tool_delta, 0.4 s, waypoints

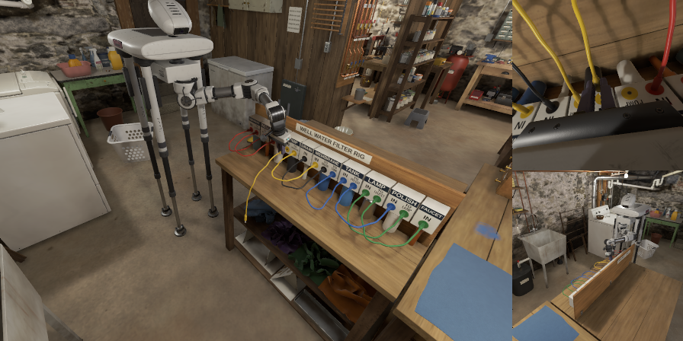R 153 623 1030, 22 96 19, -66 0 75, 11. Base. Camera 1625, 2 59 81, 100 -4 0

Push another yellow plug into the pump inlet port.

R481501505500500500489 B500500500
